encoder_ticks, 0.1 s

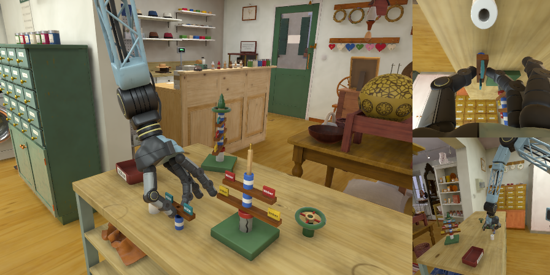R joints 45 44 12 124 -87 36 70, 438 -420 63, -16 -46 -87, 92 -39 3, 15, tips 0 -21 175, 30 95 176, 0 18 178, -30 95 177. Torso joints 633. Camera -91 -700 431, 89 34 -31, 37 -93 1
2559,2550,2182,3463,1058,2457,2842,15,0,-21,175,30,95,176,0,18,178,-30,95,177,633

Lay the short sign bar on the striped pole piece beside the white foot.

2558,2552,2181,3462,1055,2456,2844,0,0,-14,173,30,95,176,0,6,173,-30,94,177,632
